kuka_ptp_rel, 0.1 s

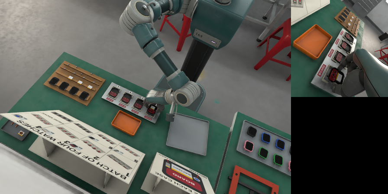R joints 107 10 -115 91 -86 103 -21, 515 -24 34, 0 1 -100, 10 -99 -1, 21, tips 15 22 124, 15 71 126, 7 45 63, -10 42 56, -22 42 51. Torso joints 553. Base. Camera 892 92 827, -45 -19 -87, -53 85 9

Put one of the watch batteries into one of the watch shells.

PTP_REL {A1 -0.16, A2 -0.04, A3 -0.09, A4 -0.04, A5 -0.11, A6 -0.12, A7 0.05}
GRIP(5.6)
